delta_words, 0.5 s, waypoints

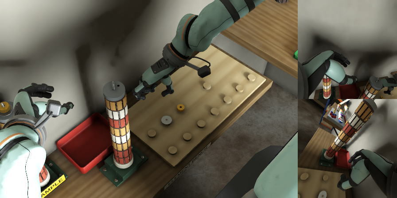R -1 787 618, -4 99 -10, -96 -6 -26, 25, tips 13 13 91, 13 66 91, 6 36 62. L -175 568 447, 51 57 64, 78 1 -63, 40, tips 13 -13 104, 18 -65 105, 4 -66 105. Base. Camera 949, -1 79 62, 100 2 0

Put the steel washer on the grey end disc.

R right 30 down 115 away 41 tipaway 6 ccw 10 tipright 1 open 1t500499500i500501500m500500500 L right 0 open 1t500501499i500500500m500500500 B500500500
